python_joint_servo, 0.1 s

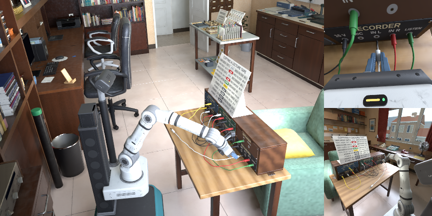R joints 27 24 83 33 44 -55, 702 -232 799, 63 10 -77, 17 -99 0, 12. Torso joints 124. Camera 257 -1567 1862, 3 88 -47, 100 -7 -7
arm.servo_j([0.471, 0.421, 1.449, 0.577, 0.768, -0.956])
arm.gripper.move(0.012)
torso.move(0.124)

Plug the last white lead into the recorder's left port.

arm.servo_j([0.461, 0.438, 1.422, 0.566, 0.771, -0.938])
arm.gripper.move(0.000)
